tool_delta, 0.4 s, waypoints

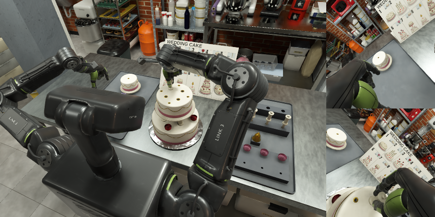R -7 556 723, 2 100 1, 12 -1 99, 7, tips 16 31 124, 24 53 125, 7 54 125, -10 43 56, -22 42 51. L -333 581 773, 0 100 -1, -38 -1 -92, 57, tips 15 2 124, 15 -96 126, 6 -44 74, -10 -40 66, -22 -39 59. Base. Camera 826, -5 70 71, 100 7 0

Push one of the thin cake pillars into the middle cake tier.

R499500500500500500517t499490500i500513499m500513500r500499501l501499501 Lt501499500i500500500m500500500r500500500l500500500 B500500500
